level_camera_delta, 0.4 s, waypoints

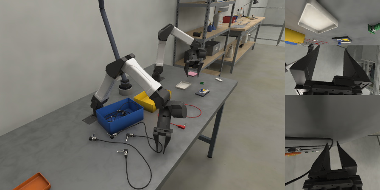R 72 611 592, -17 66 -73, 98 3 -21, 26. L 371 541 1276, -5 63 -78, 100 3 -4, 75. Camera 1474, -1 48 88, 100 1 0

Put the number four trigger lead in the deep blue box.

R503500499500500498493 L500500500
